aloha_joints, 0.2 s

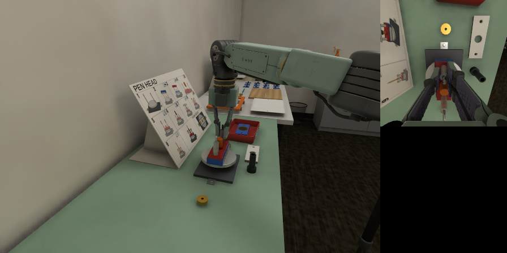R joints -40 106 83 99 73 95 44, 720 -98 906, 0 1 -100, -97 25 0, 13. Torso joints 590. Camera 761 541 1186, 9 -92 -38, -100 -9 -2
[-0.700, 1.855, 1.445, 1.721, 1.276, 1.652, 0.777, 0.11, 0.590]

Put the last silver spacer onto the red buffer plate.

[-0.701, 1.851, 1.449, 1.726, 1.279, 1.647, 0.775, 0.00, 0.590]
